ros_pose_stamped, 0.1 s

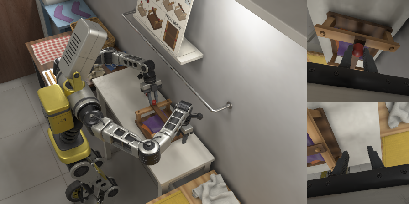R 428 -357 162, 0 0 -100, -2 -100 0, 46. L 447 -47 138, -1 -34 -94, 100 -1 0, 25. Base. Camera -246 -1232 1485, 36 61 -70, 87 -49 1
right_pose: {position: {x: 0.4283, y: -0.3571, z: 0.1615}, orientation: {x: -1.000, y: 0.010, z: -0.001, w: 0.002}}
right_gripper: {position: 0.0461}
left_pose: {position: {x: 0.4472, y: -0.0469, z: 0.1385}, orientation: {x: 0.701, y: 0.692, z: -0.125, w: 0.120}}
left_gripper: {position: 0.0249}
base: {forward: 0.0000, left: 0.0000, turn_left: 0.000}

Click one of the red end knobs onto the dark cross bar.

left_pose: {position: {x: 0.4472, y: -0.0469, z: 0.1345}, orientation: {x: 0.701, y: 0.692, z: -0.124, w: 0.120}}
left_gripper: {position: 0.0000}
